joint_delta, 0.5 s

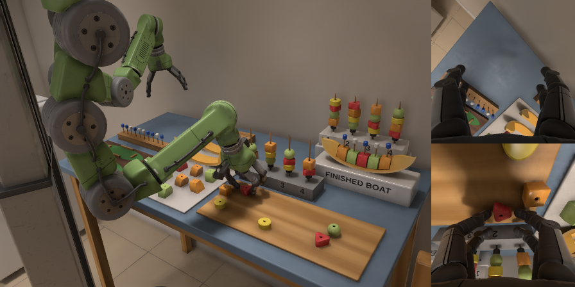R joints -10 -23 21 116 151 111 38, 420 -108 33, 34 18 -92, -46 89 0, 39, tips 18 -27 146, 18 27 146, -18 27 146, -18 -28 146. L joints 45 -23 71 80 113 156 -130, 362 479 175, 15 14 -98, 94 -31 10, 126, tips 18 74 147, 18 -74 147, -18 -74 147, -18 74 147. Torso joints 717. Base. Camera 37 -910 583, 31 85 -43, 92 -38 -8

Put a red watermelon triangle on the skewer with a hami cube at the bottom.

R500499497500503494502473t500515497i500480495m500481495r500520495 B500500500
